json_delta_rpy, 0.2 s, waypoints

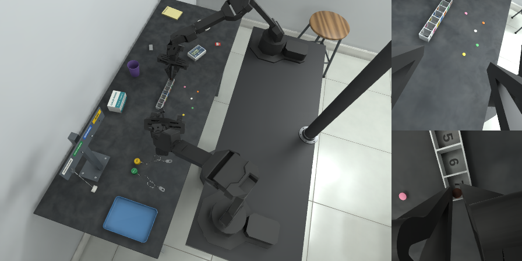R 493 -107 37, -1 28 -96, 100 0 -1, 9. L 392 186 184, 14 -77 -62, -98 -20 2, 66. Camera 180 661 1073, 9 -45 -89, -95 -31 6

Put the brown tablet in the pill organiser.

{"right": {"position": {"x": 1.2, "y": 2.9, "z": -8.9}, "rotation": {"roll": 0.0, "pitch": 0.1, "yaw": 0.1}, "grip": 0.11}, "left": {"position": {"x": 0.2, "y": -0.1, "z": 0.0}, "rotation": {"roll": 0.1, "pitch": 0.0, "yaw": 0.0}}}
